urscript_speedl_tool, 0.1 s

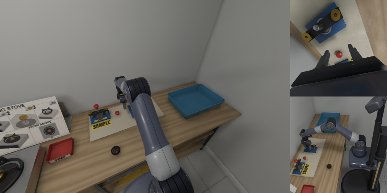R -165 626 632, 1 100 0, 16 0 -99, 62. Base. Camera 759, 0 65 76, 100 0 0

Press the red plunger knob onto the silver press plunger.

speedl(in_tool([-0.176, -0.048, 0.127, 0.00, -0.07, -0.55]), a=5)
rq_move(111)
set_base([0.000, 0.000, 0.00])
